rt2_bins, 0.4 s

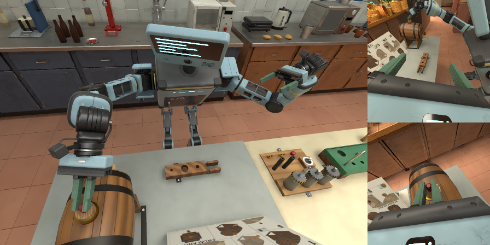R 783 -388 341, 79 -17 -59, -21 -98 0, 14. L 419 304 401, 19 -93 -32, -96 -11 -26, 110. Base. Camera 959 -191 793, -67 15 -72, 17 98 5

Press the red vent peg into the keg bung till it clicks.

0 128 128 130 128 128 128 254 128 128 128 128 128 128 0 128 128 128
